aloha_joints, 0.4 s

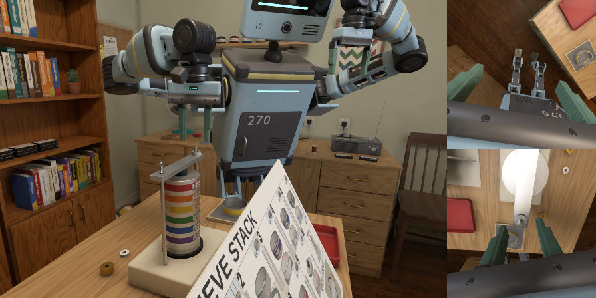R joints 128 64 -88 102 -80 104 -121, 464 -376 296, -1 0 -100, -34 -94 1, 42. L joints 137 32 -66 109 126 -115 90, 340 136 456, 0 0 -100, 0 -100 0, 110. Torso joints 444. Base. Camera 1064 -498 421, -92 29 -25, 30 95 2
[2.399, 0.562, -1.152, 1.904, 2.196, -2.011, 1.569, 1.00, 2.231, 1.125, -1.544, 1.782, -1.395, 1.819, -2.120, 0.38, 0.444, 0.000, 0.000, 0.000]

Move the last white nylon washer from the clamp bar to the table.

[2.399, 0.562, -1.152, 1.904, 2.196, -2.010, 1.569, 1.00, 2.217, 1.133, -1.547, 1.795, -1.402, 1.802, -2.115, 0.38, 0.444, 0.000, 0.000, 0.000]
